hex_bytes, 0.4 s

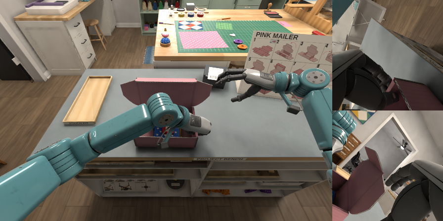R 217 346 405, -63 74 23, -70 -67 24, 78, tips 15 0 124, 21 93 126, 5 94 126. L 111 461 305, 9 93 36, -100 7 7, 3, tips 15 -37 123, 20 -55 125, 5 -56 125. Base. Head 0 48. Camera 1331, 0 74 67, 100 0 0

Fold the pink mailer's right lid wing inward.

6606B0A0175278284F2FF8008008008008008008008008007FE7FE806800800800FFF800800800800800800800800800800800800800800
